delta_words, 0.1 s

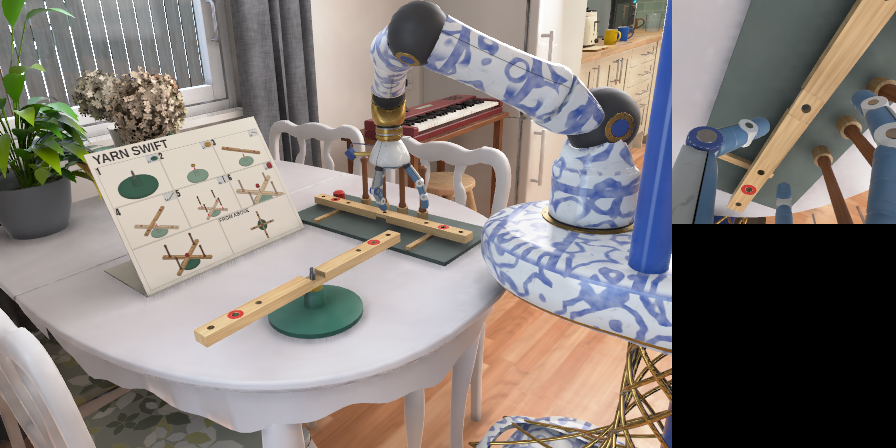R 101 427 1188, 0 100 -1, 69 1 72, 105, tips 0 -25 146, 68 39 147, -68 39 147. Base. Camera 499, -2 37 93, 100 6 0

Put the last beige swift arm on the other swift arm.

R right 1 down 8 near 1 tipaway 0 open 1t500499500i500500500m501500500
